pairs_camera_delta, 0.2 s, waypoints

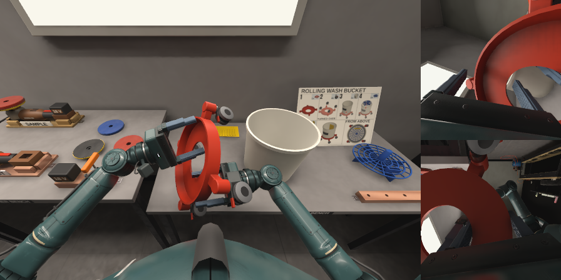R -34 133 431, -98 11 -16, 18 79 -59, 73. L -40 -8 436, 94 -32 13, 17 75 63, 101. Base. Head 0 42. Camera 629, 0 -74 -67

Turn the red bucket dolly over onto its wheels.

R: position x=+0 y=-2 z=-2 rotation rx=+1.4 ry=+0.3 rz=+0.0 grip=-10 | L: position x=+20 y=-7 z=+0 rotation rx=+0.0 ry=+0.3 rz=+0.3 | base forward=+0 left=+0 turn_left=+0.0 | head pan=-0.1 tilt=-0.9
